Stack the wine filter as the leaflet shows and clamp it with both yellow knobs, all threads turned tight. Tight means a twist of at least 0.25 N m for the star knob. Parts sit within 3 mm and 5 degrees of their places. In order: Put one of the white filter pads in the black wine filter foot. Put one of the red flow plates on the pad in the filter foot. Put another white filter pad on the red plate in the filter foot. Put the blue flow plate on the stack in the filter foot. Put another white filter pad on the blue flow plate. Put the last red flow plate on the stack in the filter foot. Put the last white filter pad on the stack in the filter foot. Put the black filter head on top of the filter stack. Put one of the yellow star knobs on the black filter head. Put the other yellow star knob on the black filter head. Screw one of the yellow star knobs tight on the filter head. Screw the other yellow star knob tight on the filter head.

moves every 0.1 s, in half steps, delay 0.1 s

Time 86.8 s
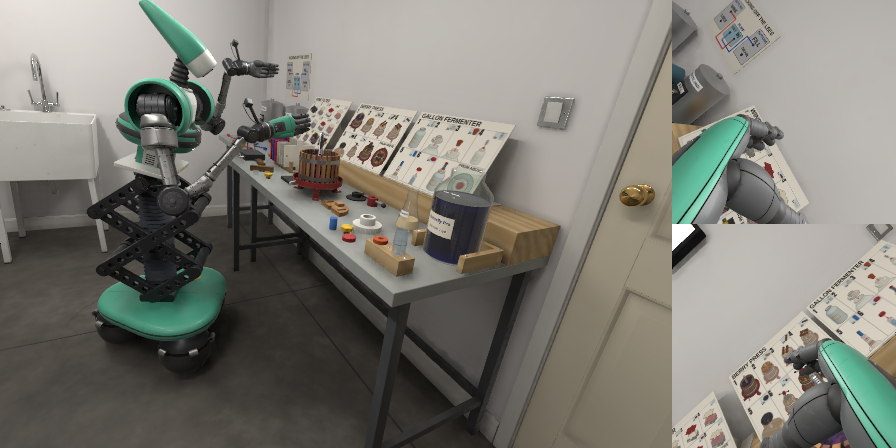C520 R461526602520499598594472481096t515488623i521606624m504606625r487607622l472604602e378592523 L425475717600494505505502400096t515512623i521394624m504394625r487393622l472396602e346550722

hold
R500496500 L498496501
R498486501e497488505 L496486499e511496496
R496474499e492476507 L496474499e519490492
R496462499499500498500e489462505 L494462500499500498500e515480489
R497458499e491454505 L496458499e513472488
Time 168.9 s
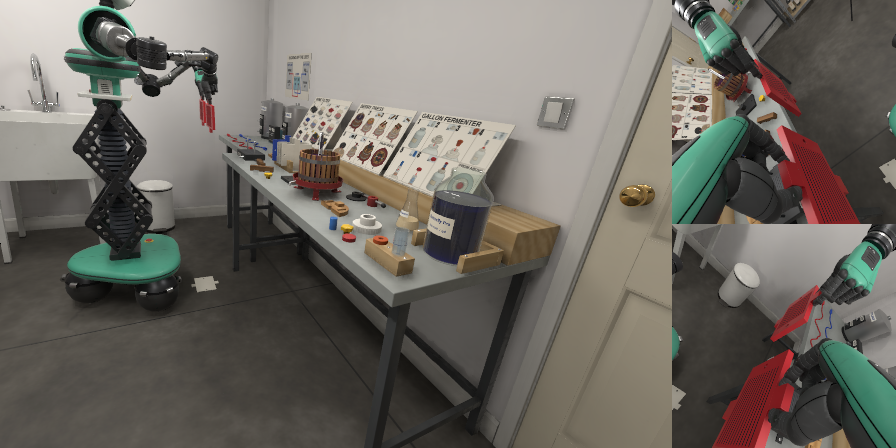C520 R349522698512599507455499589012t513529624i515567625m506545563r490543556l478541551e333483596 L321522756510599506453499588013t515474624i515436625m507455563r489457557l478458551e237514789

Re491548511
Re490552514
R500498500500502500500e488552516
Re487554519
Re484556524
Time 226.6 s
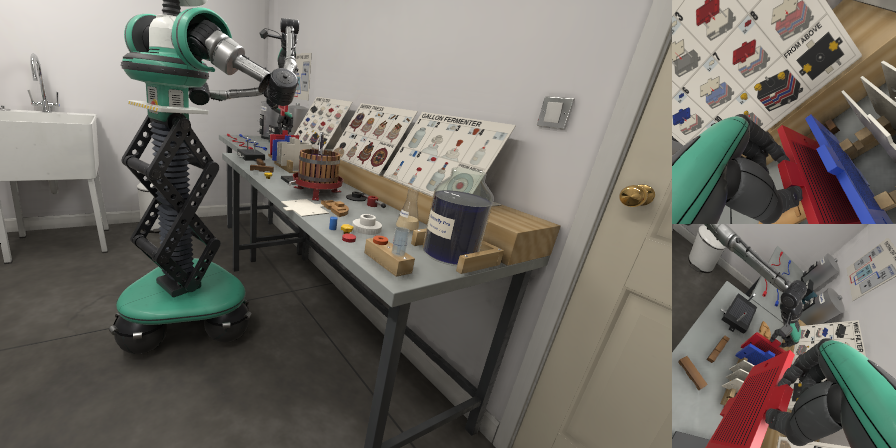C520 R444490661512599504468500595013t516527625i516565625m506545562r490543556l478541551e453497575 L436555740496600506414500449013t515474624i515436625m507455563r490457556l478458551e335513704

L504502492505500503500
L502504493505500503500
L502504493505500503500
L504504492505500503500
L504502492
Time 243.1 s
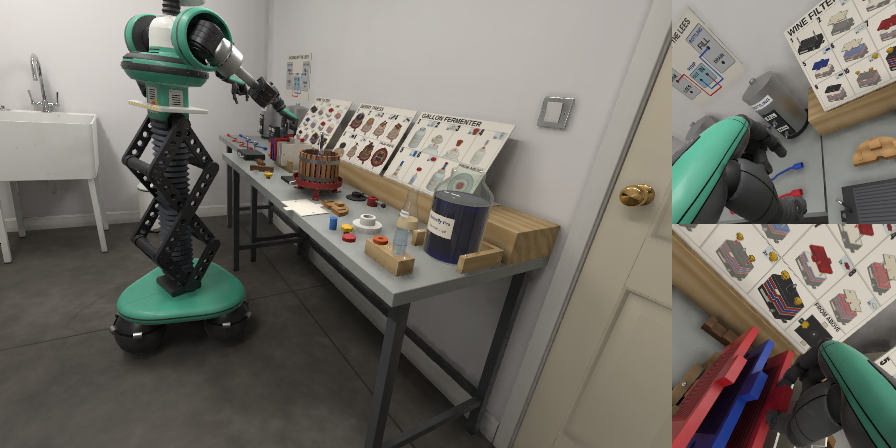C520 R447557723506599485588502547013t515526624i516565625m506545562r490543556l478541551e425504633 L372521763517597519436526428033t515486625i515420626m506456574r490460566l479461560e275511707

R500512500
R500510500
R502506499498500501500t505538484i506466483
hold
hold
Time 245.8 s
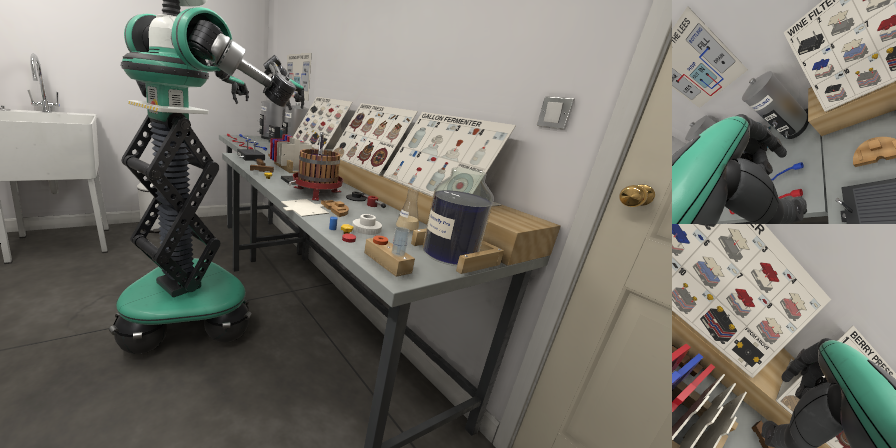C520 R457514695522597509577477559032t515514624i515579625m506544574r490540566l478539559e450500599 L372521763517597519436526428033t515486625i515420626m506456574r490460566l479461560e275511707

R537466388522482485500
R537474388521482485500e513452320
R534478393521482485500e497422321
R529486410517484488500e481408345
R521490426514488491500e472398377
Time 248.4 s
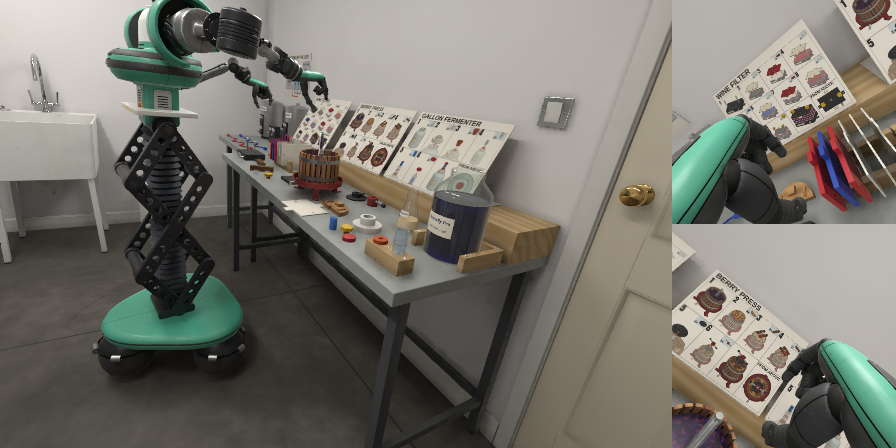C520 R486506585541587529571450549032t515514624i515579625m506544574r490540566l478539559e437470471 L416521706521597515421525444033t515486625i515420626m506456574r490460566l479461560e309511673

B480466472
B483471475
B486476480
B489481485
B493486489
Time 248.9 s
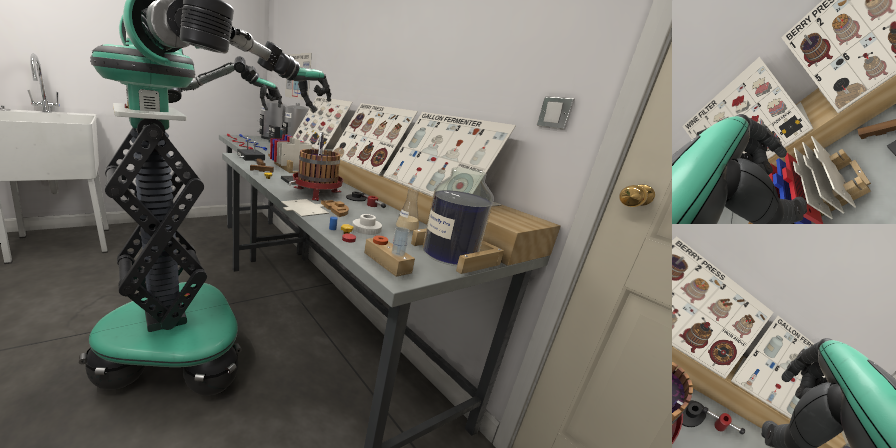C520 R488506553543587525575450543032t515514624i515579625m506544574r490540566l478539559e429470447 L429520681522597513416526452033t515486625i515420626m506456574r490460566l479461560e319511659

hold
hold
hold
hold
hold
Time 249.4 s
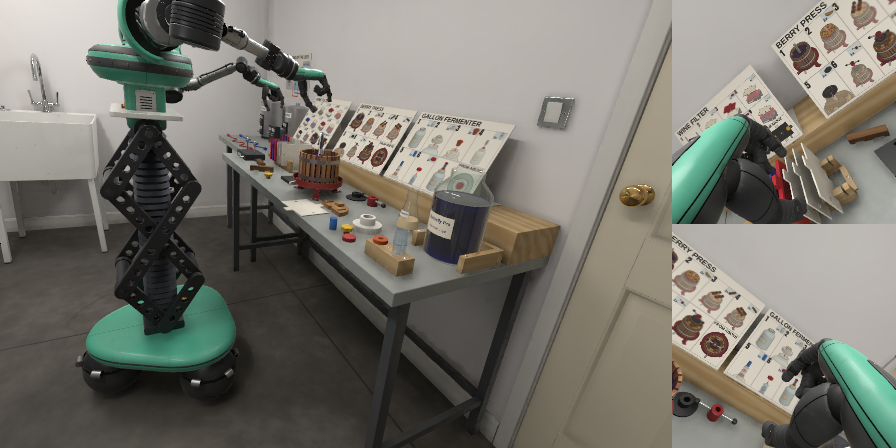C520 R488506550544587524576450542032t515514624i515579625m506544574r490540566l478539559e429470445 L431521679522597512415525453033t515486625i515420626m506456574r490460566l479461560e320511657

hold
hold
hold
hold
L507504508503500503500
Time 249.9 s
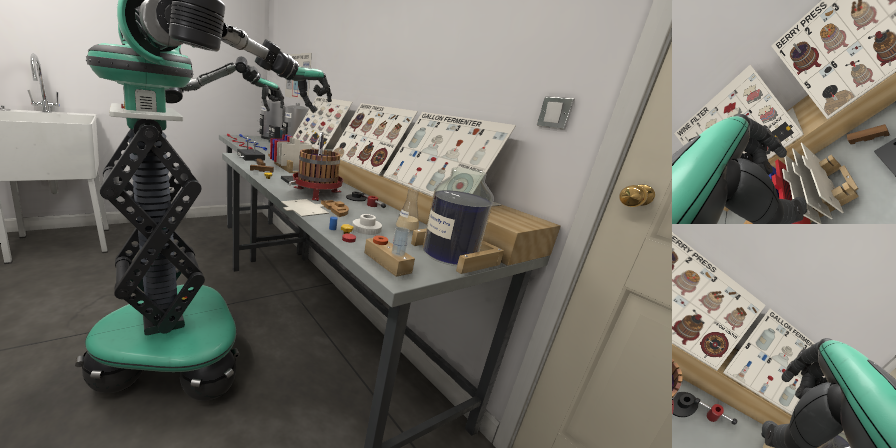C520 R488506549544587524576450542032t515514624i515579625m506544574r490540566l478539559e429470445 L431521678522597512415526453033t515486625i515420626m506456574r490460566l479461560e320511657

L519506515506498506500
L532510523512498513500
L543518531518498517500
L554528540524496524500
L563534548528494529500
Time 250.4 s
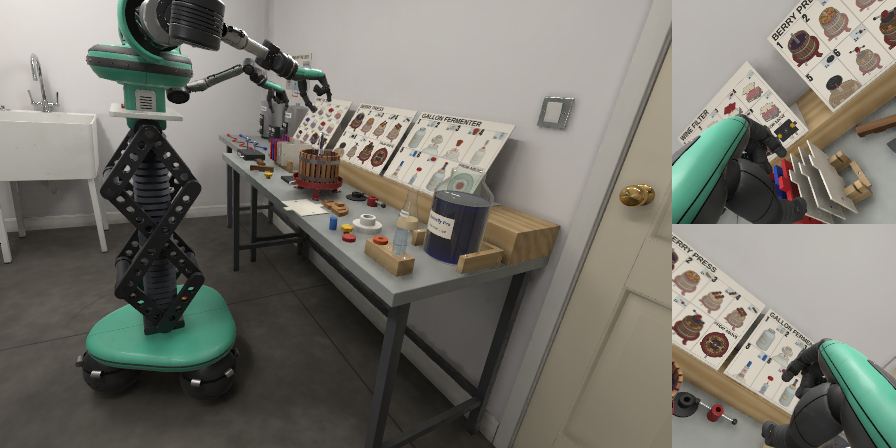C520 R488506549544587524576450542032t515514624i515579625m506544574r490540566l478539559e429470445 L438524685511597523414521454033t515486625i515420626m506456574r490460566l479461560e334510659

L565538549531492532500
L562540546534492536500
L555538537536494535500
L547536530533496534500
L534532523529496527500
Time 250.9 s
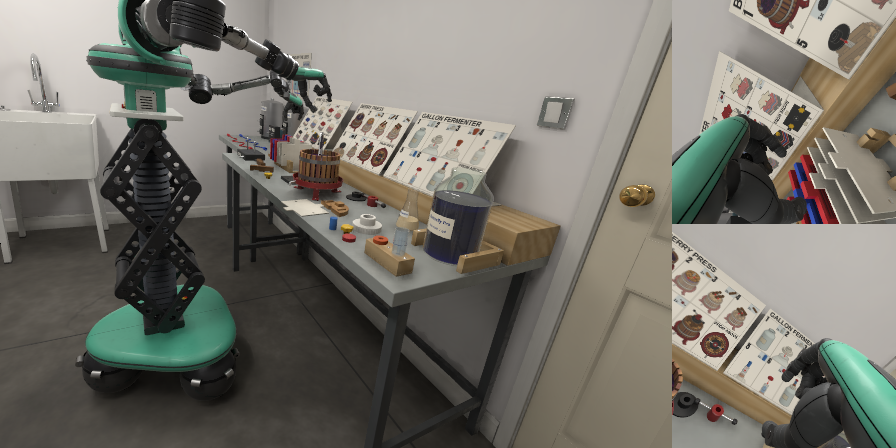C520 R488506550544587524576450542032t515514624i515579625m506544574r490540566l478539559e429471445 L453534697479584550412506453033t515486625i515420626m506456574r490460566l479461560e360507654

L524526518524496522500
L516520512517498516500
L510512505512498511500
L505506503
hold
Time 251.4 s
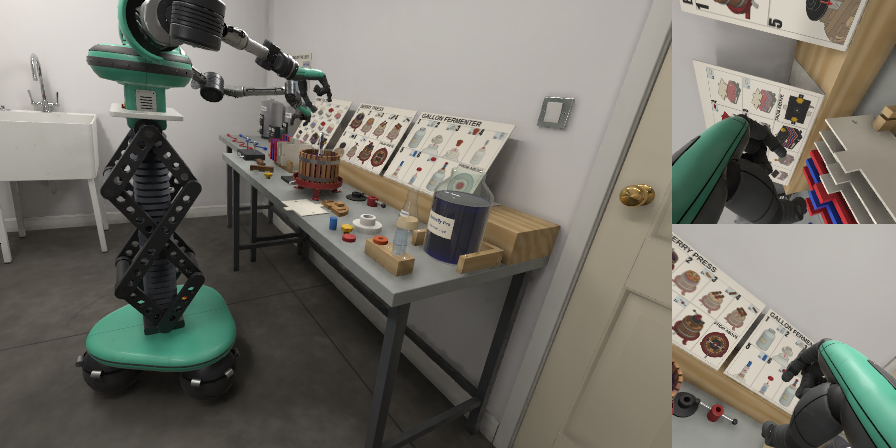C520 R488506550544587524576450542032t515514624i515579625m506544574r490540566l478539559e429470445 L458539701465570562413499451033t515486625i515420626m506456574r490460566l479461560e370504650

hold
L497500499
hold
L500500500
hold
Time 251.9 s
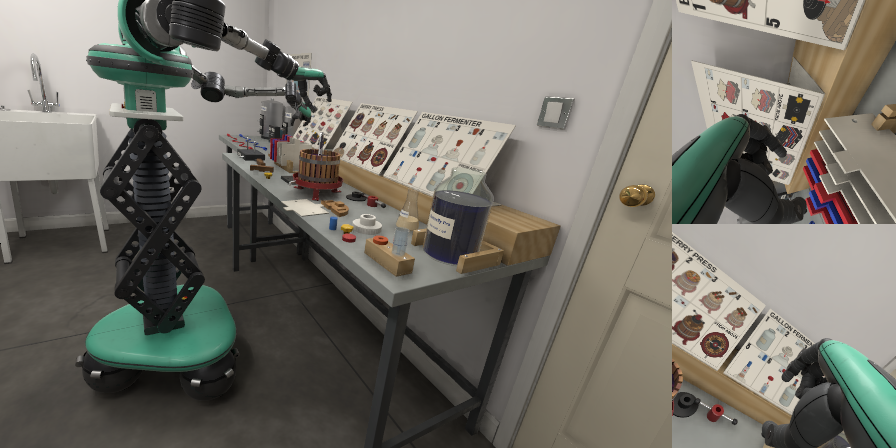C520 R488506550544587524576450542032t515514624i515579625m506544574r490540566l478539559e429470445 L458539701465570562413500451033t515486625i515420626m506456574r490460566l479461560e369504650

L500506500
L500512500
L500524500
L500532500
L500538500
L500536500
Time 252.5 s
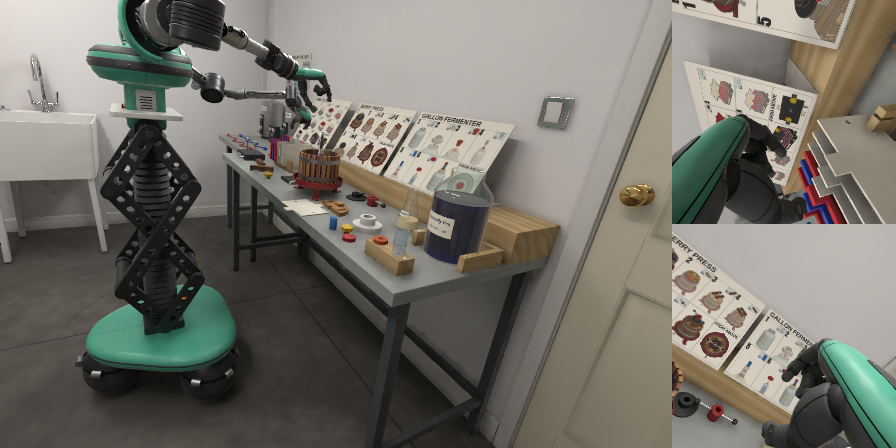C520 R488506550544587524576450542032t515514624i515579625m506544574r490540566l478539559e429470445 L458545701465570562413500451033t515486625i515420626m506456574r490460566l479461560e370506648

L500528500
L500518500
L500508500
hold
hold
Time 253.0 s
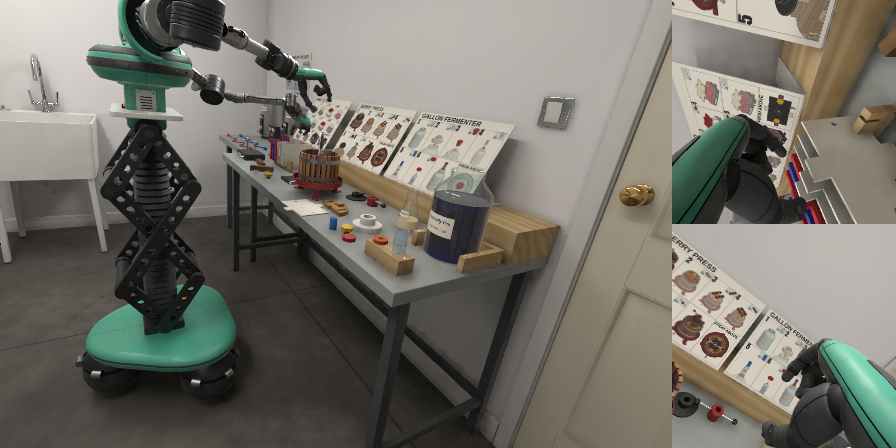C520 R488506550544587524576450542032t515514624i515579625m506544574r490540566l478539559e429470445 L458550701465570562413499451033t515486625i515420626m506456574r490460566l479461560e370507647

L500510500503500501500t500495500i500505500
L500520500
L501530497t500495500i500506500
L499534498t500496500i500506500
L498530501t500496500i500506500
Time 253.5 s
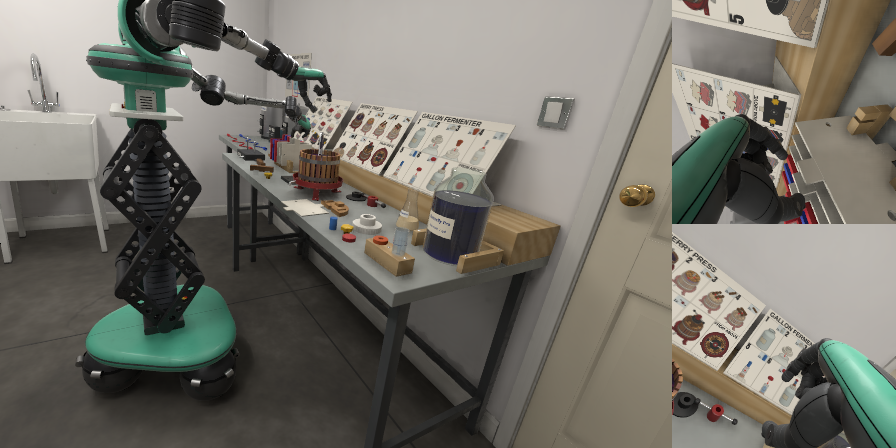C520 R488506550544587524576450542032t515514624i515579625m506544574r490540566l478539559e429470445 L458555701464569563413499451025t515481625i515426626m506456574r490460566l479461560e371508645

L500520500t500496500i500506500
L500510500t500495500i500507500
Lt500495500i500507500
Lt500495500i500507500
Lt500493498i500508497
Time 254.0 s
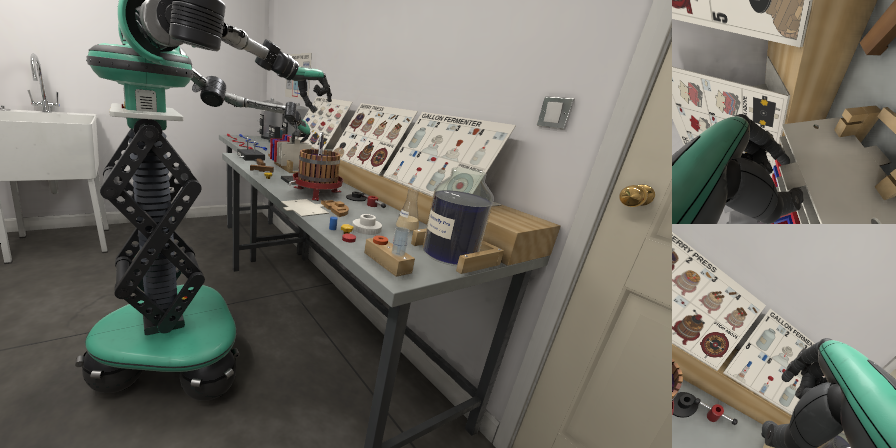C520 R488506550544587524576450542032t515514624i515579625m506544574r490540566l478539559e429470445 L458559701465569563413500451016t515476625i515434626m506456574r490460566l479461560e372509645

Lt501480494i503520492m500500497r500499498l500499498
Lt503468488i506530486r500500497l501500497
Lt504466487i506531486m500500497r500500497l501499497
Lt504466487i506532486m500500497r500500497l501499497
Lm500500497r500500497
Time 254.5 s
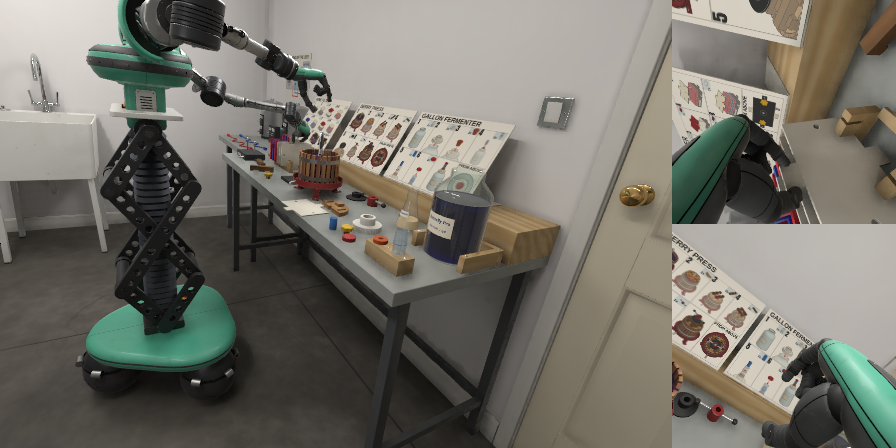C520 R488506550544587524576450542032t515514624i515579625m506544574r490540566l478539559e429470445 L458559701465569563413499451013t515474624i515436625m506456571r490460563l479460557e371509645

Lm500500497r500500497l500500498
Lt503467487i506532485m500500497r500499497l500500498
hold
L500498500m500500497r500499497l500499498
L500490500
L499480498m500500497r500499498l500499498
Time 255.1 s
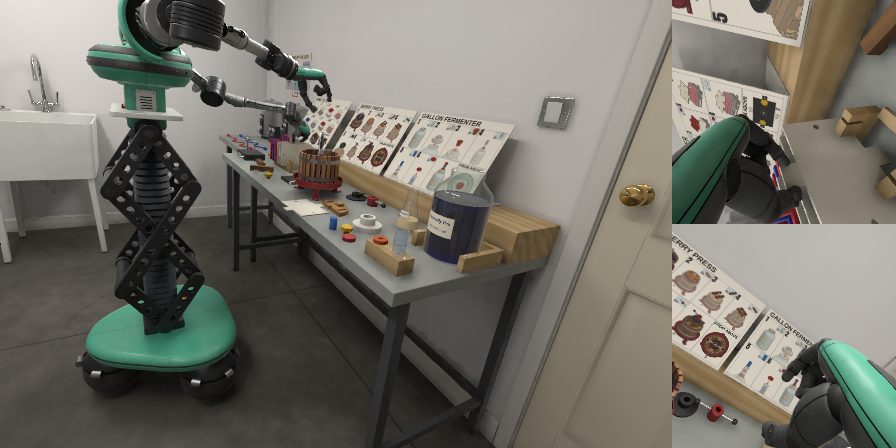C520 R488506550544587524576450542032t515514624i515579625m506544574r490540566l478539559e429470445 L458559701465569563413499451013t515474624i515436625m506456565r490459558l478459553e371509645

L499466498
L497454499
L491436497499498498500
L481422493e475488529
L467412489498494494500
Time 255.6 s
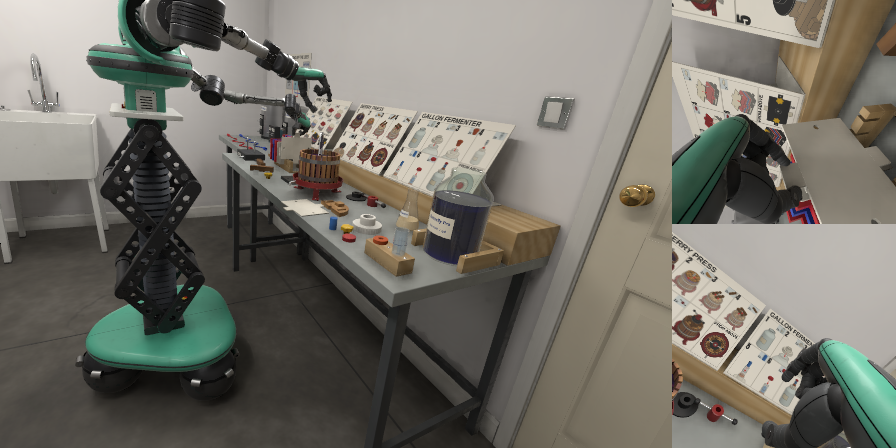C520 R488506550544587524576450542032t515514624i515579625m506544574r490540566l478539559e429470445 L457547701465570563413500451013t515474624i515436625m506456563r490458556l478458551e367507650

L454410487496490489500
L436414488494484481500
L422418491492480475500
L409434497491476469500
L401448503489470466500
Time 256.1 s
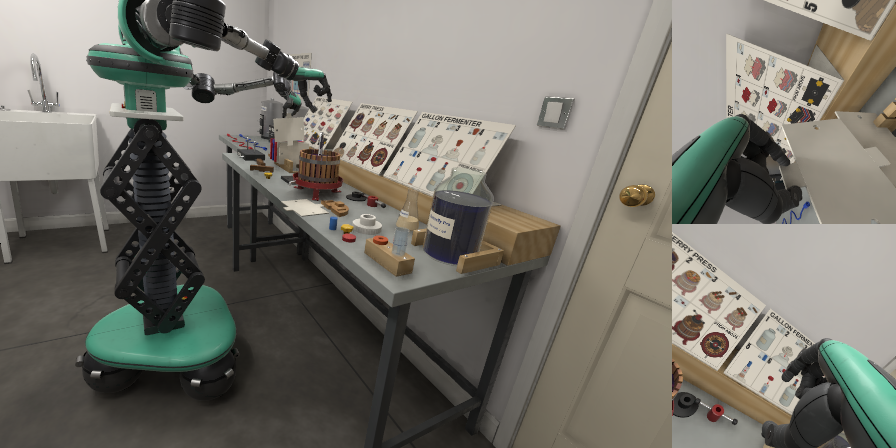C520 R488506550544587524576450542032t515514624i515579625m506544574r490540566l478539559e429470445 L442524697471578555420512441013t515474624i515436625m506456563r490458556l478458551e351508658

L394466510489468464500
L391480515488468462500e395502513
L389496522488468462500
L389508526488468462500
L392518529488468460500
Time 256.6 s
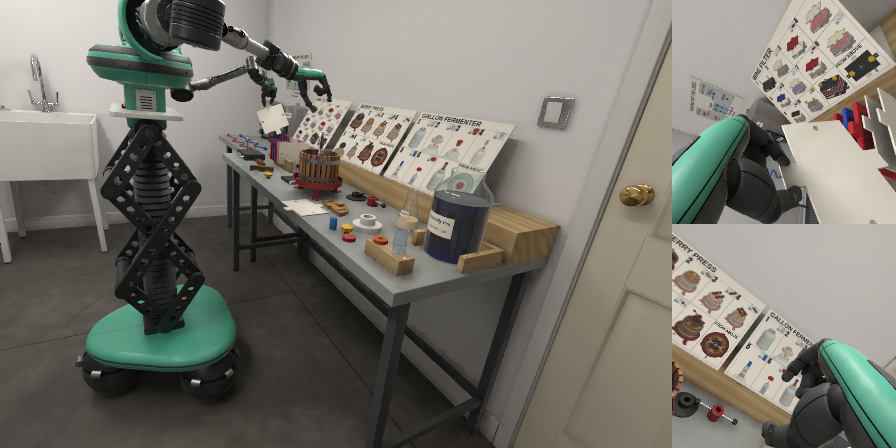C520 R488506550544587524576450542032t515514624i515579625m506544574r490540566l478539559e429470445 L414519701488591540448529420013t515474624i515436625m506456563r490458556l478458551e322508660

L395526532488468460500
L398534536488468462500
L399540538488468462500
L400548541490468459500
L400552543490468461500
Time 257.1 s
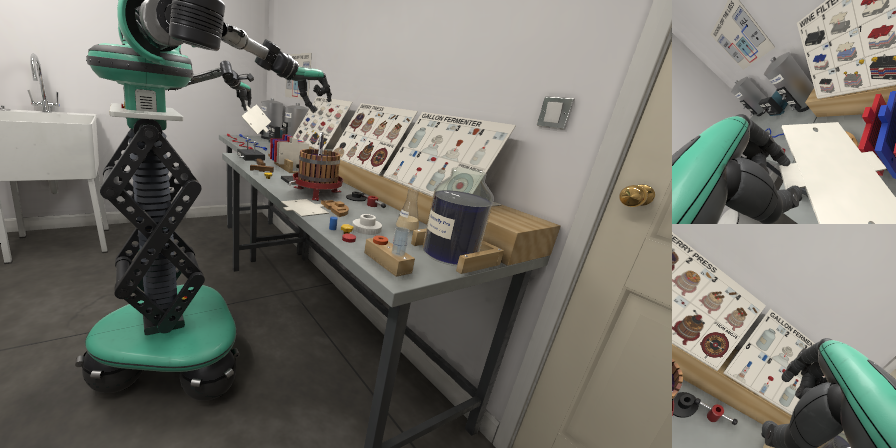C520 R488506550544587524576450542032t515514624i515579625m506544574r490540566l478539559e429470445 L387527710513595530484531406013t515474624i515436625m506456563r490458556l478458551e297514644

L403556545490468461500
L407558545490468461500e475534420
L412562546490468461500e487528431
L417564549490468461500e499526442
L423566549490470461500
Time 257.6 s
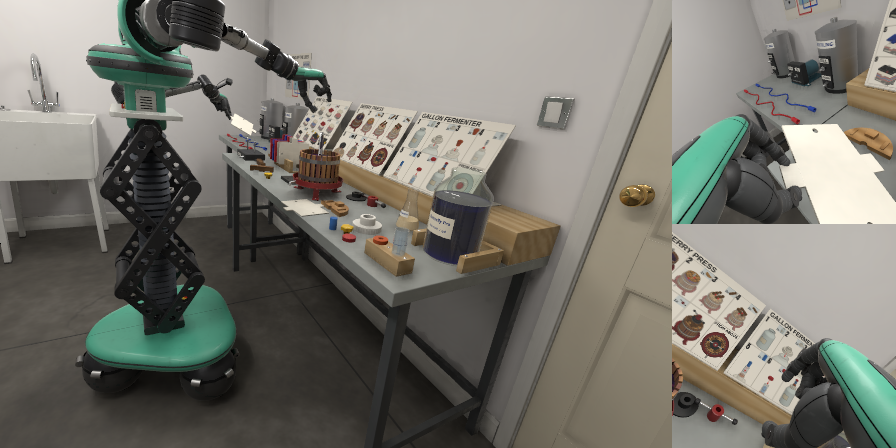C520 R488506550544587524576450542032t515514624i515579625m506544574r490540566l478539559e429470445 L361545723542587528526519405013t515474624i515436625m506456563r490458556l478458551e291523623

L429564547491472463500
L442554541492476469500
L456544534493480477500
L472532525495486483500
L483520518496490489500
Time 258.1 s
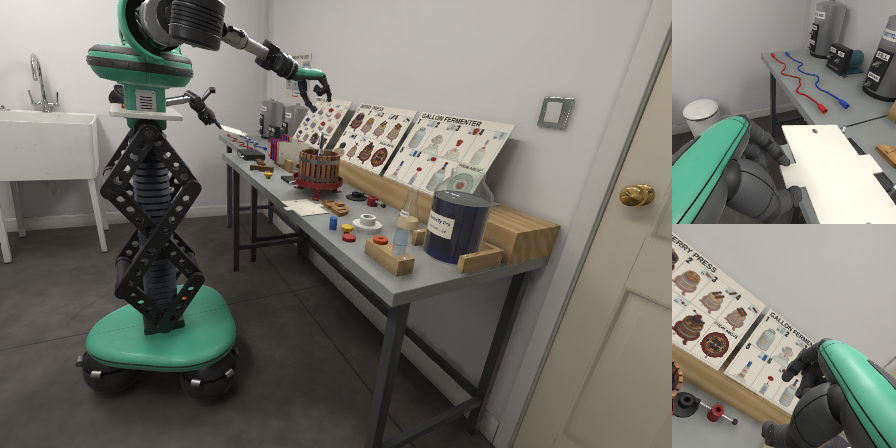C520 R488506550544587524576450542032t515514624i515579625m506544574r490540566l478539559e429470445 L348557733556577531546503411013t515474624i515436625m506456563r490458556l478458551e295527619

L490510509498494494500
hold
hold
hold
hold
hold
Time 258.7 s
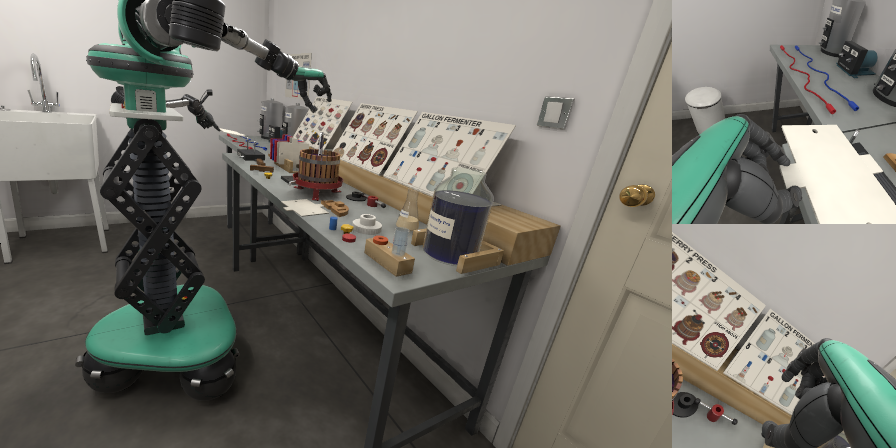C520 R488506550544587524576450542032t515514624i515579625m506544574r490540566l478539559e429470445 L347559734558575533549500413013t515474624i515436625m506456563r490458556l478458551e296528619

L502500499
hold
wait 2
L514502512
L529506527502500499500
L548508540501498497500e536504541
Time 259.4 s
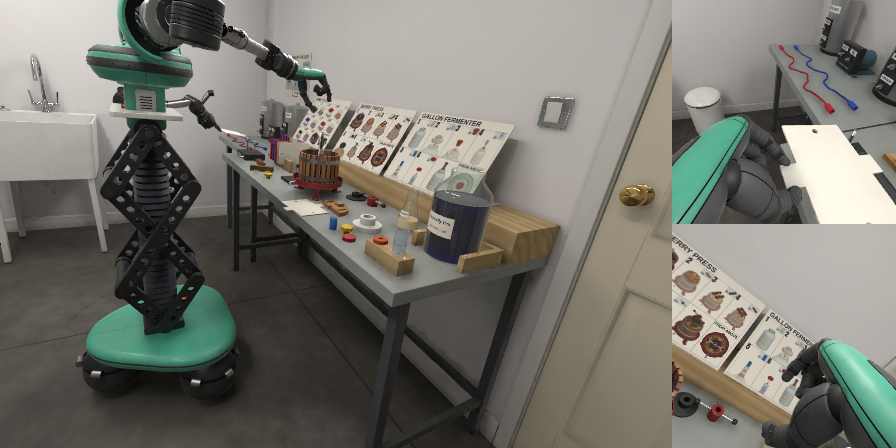C520 R488506549544587524576450542032t515514624i515579625m506544574r490540566l478539559e429470445 L351560738558574533549500413013t515474624i515436625m506456563r490458556l478458551e299529622

L558512547
L562514546
L562514539
L556512533
L548512527
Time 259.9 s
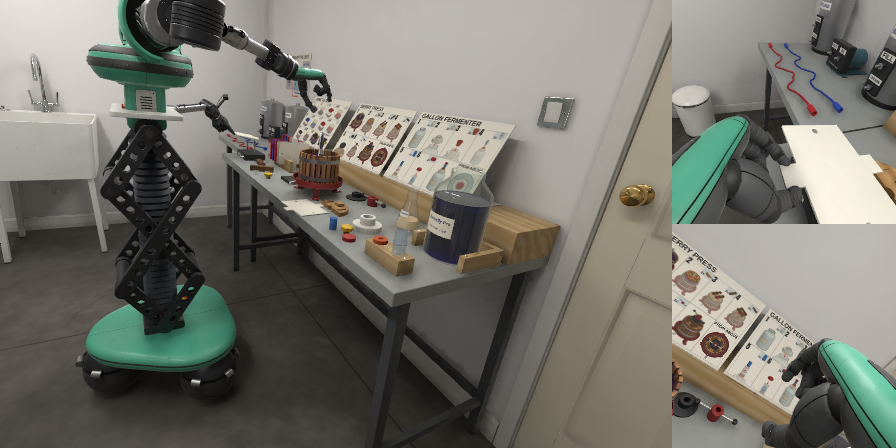C520 R488506550544587524576450542032t515514624i515579625m506544574r490540566l478539559e429470445 L366564748559574533549500413013t515474624i515436625m506456563r490458556l478458551e312529634

L533512517
L518508509
L508504504
hold
hold
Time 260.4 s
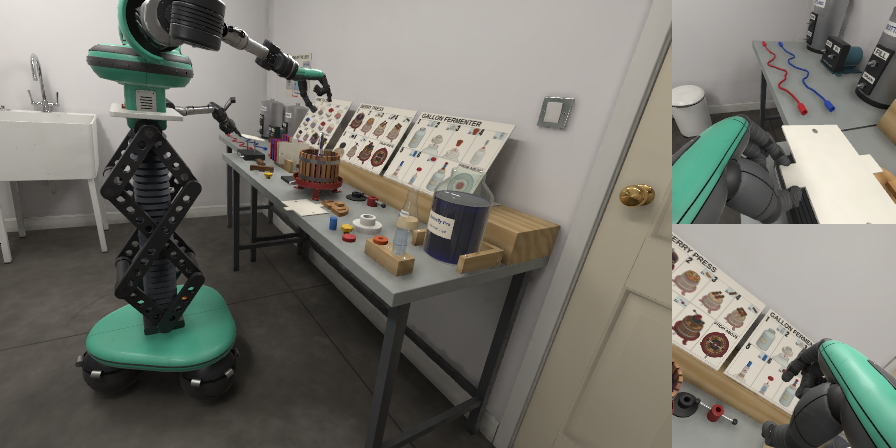C520 R488506550544587524576450542032t515514624i515579625m506544574r490540566l478539559e429470445 L371566751558574533549500413013t515474624i515436625m506456563r490458556l478458551e318529637

hold
L500502500
L500506500499500498500
L499510498
L497510499
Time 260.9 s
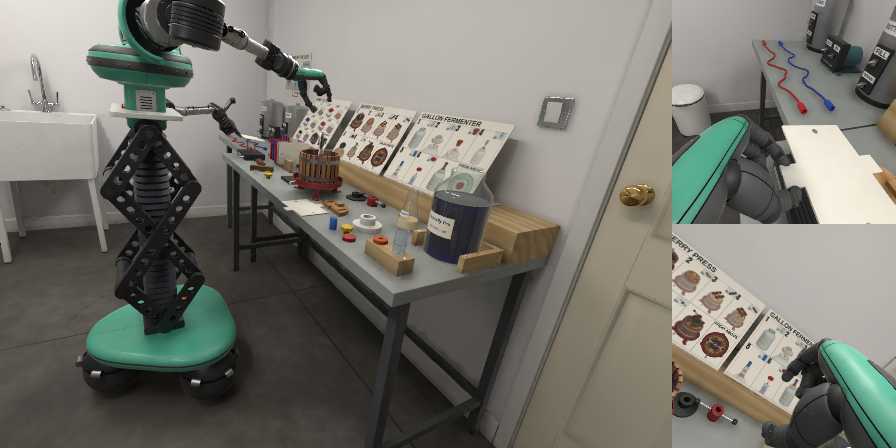C520 R488506550544587524576450542032t515514624i515579625m506544574r490540566l478539559e429470445 L371567751559574533549500413013t515474624i515436625m506456563r490458556l478458551e318529636

L497510499
L497510499
L497514499
L498514501
L500512500
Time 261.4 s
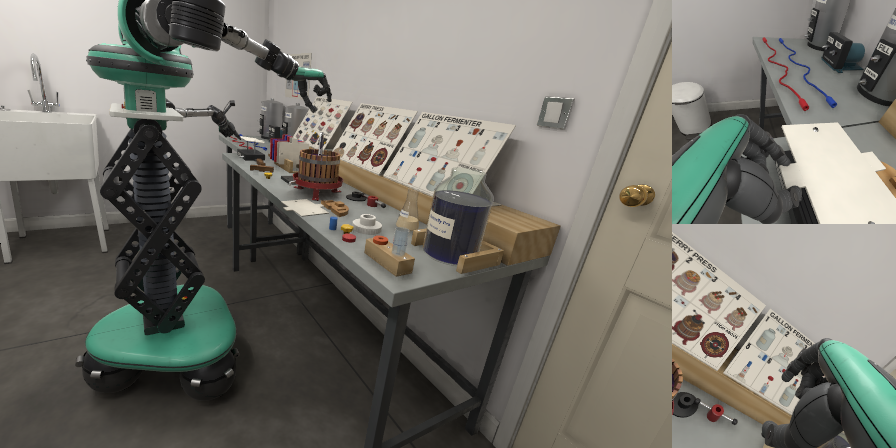C520 R488506550544587524576450542032t515514624i515579625m506544574r490540566l478539559e429470445 L370571750559574533549500413013t515474624i515436625m506456563r490458556l478458551e318529636

L500510500
hold
hold
hold
L500510500501498497500
L499520498
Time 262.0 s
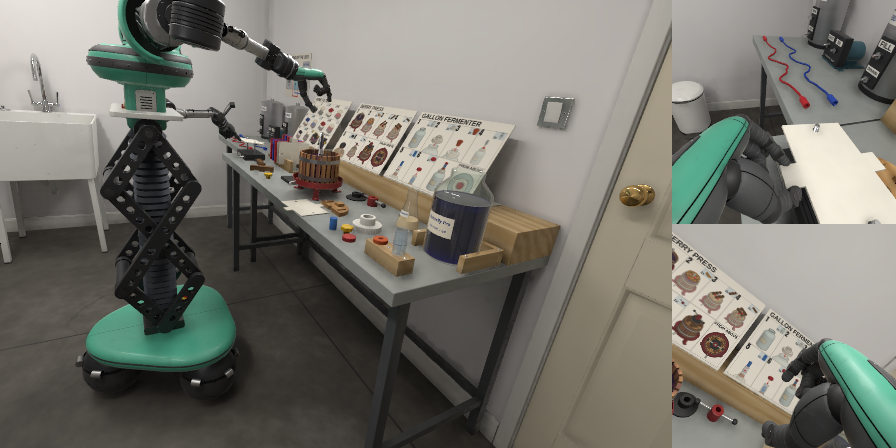C520 R488506550544587524576450542032t515514624i515579625m506544574r490540566l478539559e429470445 L370573750559573534550500413013t515474624i515436625m506456563r490458556l478458551e319530636

L499532498503500497500
L500540500503500495500
L498546501503500495500
L498544501
L500540500501500497500
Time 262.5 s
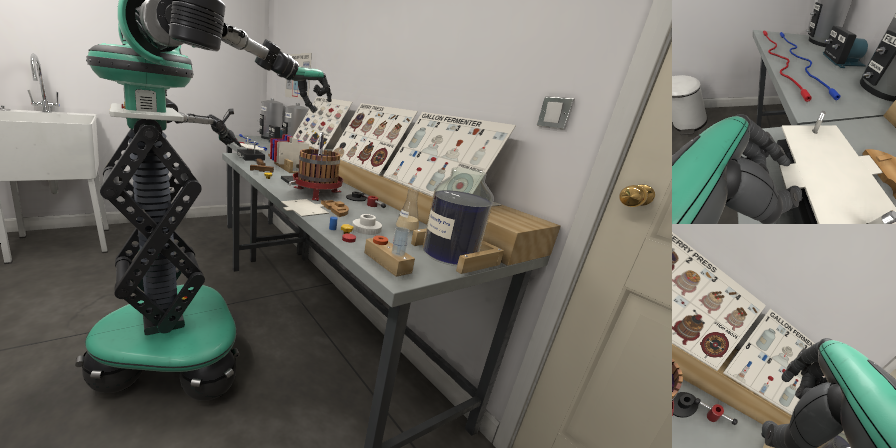C520 R488506550544587524576450542032t515514624i515579625m506544574r490540566l478539559e429470445 L370582750562571535550500413013t515474624i515436625m506456563r490458556l478458551e322530635

L499536498501500497500
L499526498
L500514500
L500506500
hold
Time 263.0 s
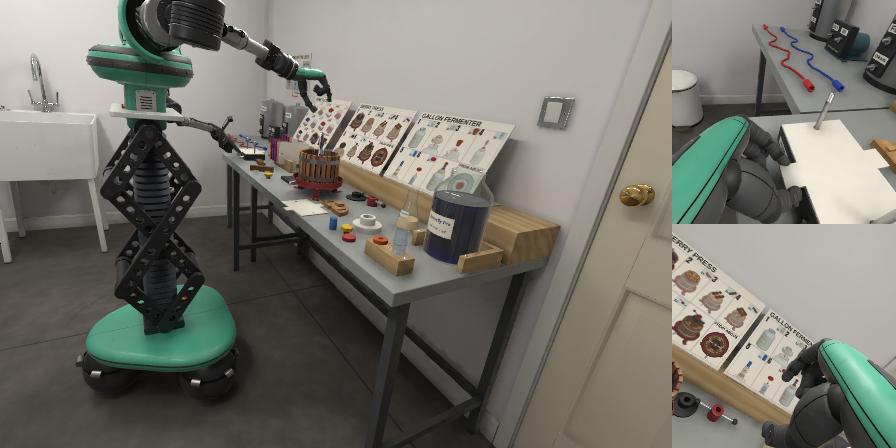C520 R488506549544587524576450542032t515514624i515579625m506544574r490540566l478539559e429470445 L370589750563569535549500413013t515474624i515436625m506456563r490458556l478458551e325530636

hold
Lt502483495i503517494
Lt500501500i500501500
Li500499500
L500498500t500501500i500499500
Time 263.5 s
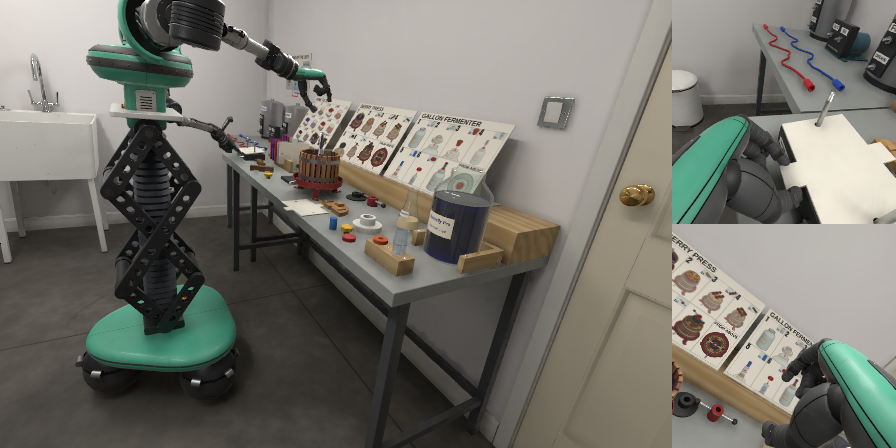C520 R488506550544587524576450542032t515514624i515579625m506544574r490540566l478539559e429470445 L370589750563569535549500413016t515476624i515434626m506456563r490458556l478458551e325530636

L502488499501502504500t500501500i500498500
L505472496502504508500t500502500i500498500e484500496
L514450491504508511500t500507500i500492500m500501504r500501504l500501501
L524432489505514517500t500510500i500488500m500501507l501502505
L535414485508520527500t500507500m500501507r500503504l500501504
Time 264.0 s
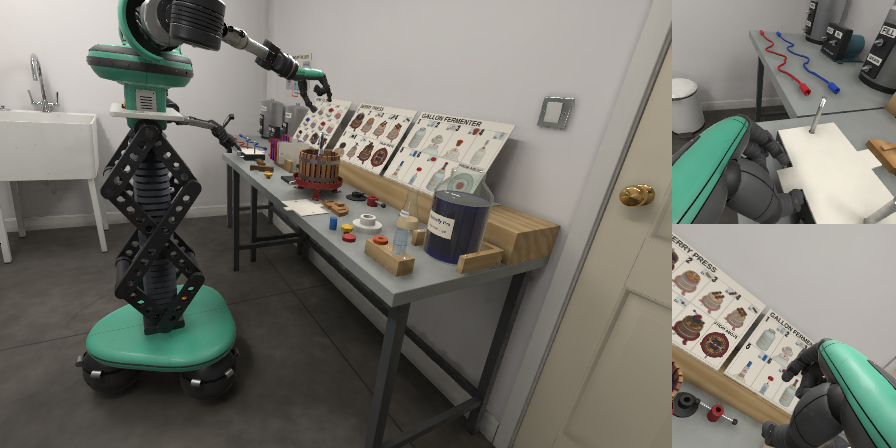C520 R488506550544587524576450542032t515514624i515579625m506544574r490540566l478539559e429470445 L372582749559573534545505411023t515481624i515428626m506457565r490459558l478459552e320530635

L549404481508524533500i500495500m500500506r500501505l500501502
L566402476510528539500m500500504l500500502
L581408471511532543500r500499503e491474538
L594420467512534546500m500499502r500500502
L602434464513536548500r500500502l500500502
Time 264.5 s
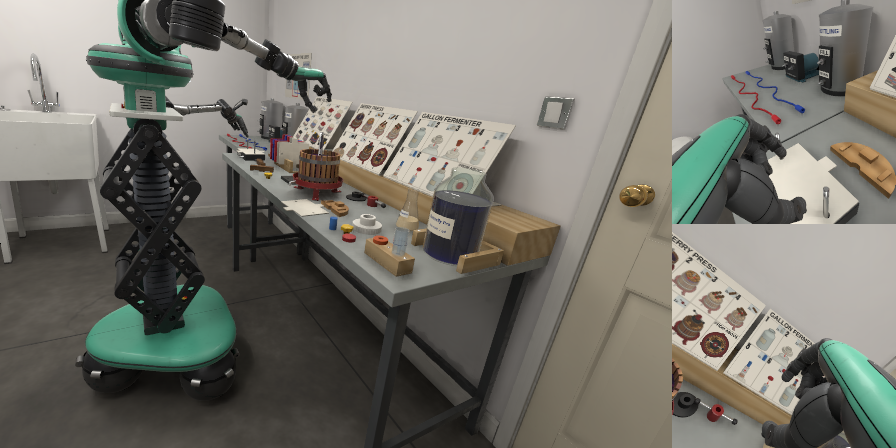C520 R488506550544587524576450542032t515514624i515579625m506544574r490540566l478539559e429470445 L388558743539587530518525405032t515486624i515420626m506457573r490460564l478460557e318525642

L608448464513536548500
L608460464513536550500
L605472466513536550500l501500501
L603482466512536551500l501501501
L597492468512538551500
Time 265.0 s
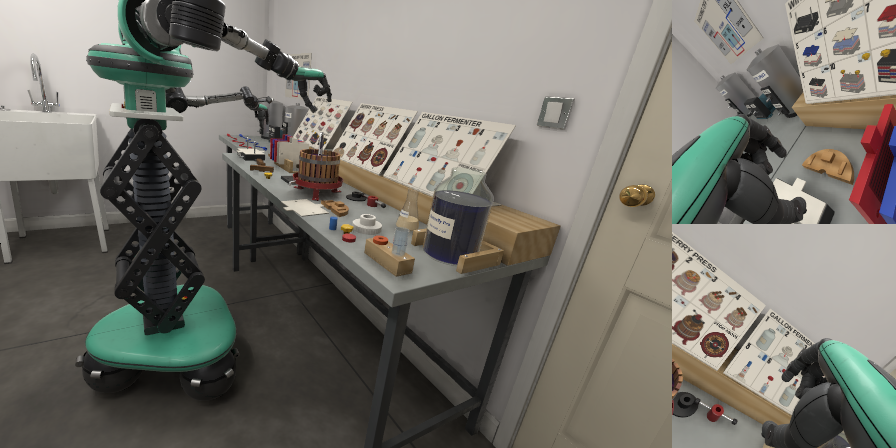C520 R488506550544587524576450542032t515514624i515579625m506544574r490540566l478539559e429470445 L415547733506594534472534410033t515486624i515420626m506456574r490460566l479460559e334518652

L591500468513538550500
L583506470513536548500
L577512472513536548500
L568516475513536548500
L556518477512534545500
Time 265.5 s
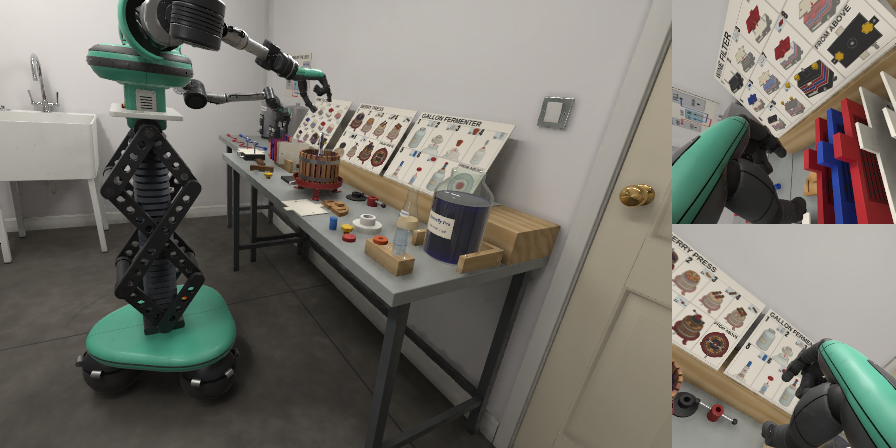C520 R488506550544587524576450542032t515514624i515579625m506544574r490540566l478539559e429470445 L437548726476584548430520431033t515486624i515420626m506456574r490460566l479461559e354512653

L542516481511530536500
L531516486509524531500
L522512491506516521500
L513508494504512513500
L505504496502506508500
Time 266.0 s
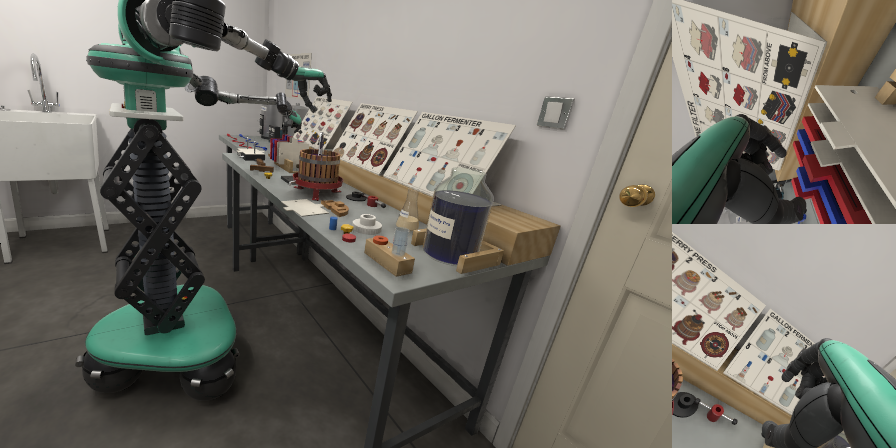C520 R488506550544587524576450542032t515514624i515579625m506544574r490540566l478539559e429470445 L446551722465571562414502449033t515486624i515420626m506456574r490460566l479461559e363509651

hold
L500500500
hold
Lt500497500i500503500
L499506498497500499500t500495500i500505500
L499514498t500495500i500506500
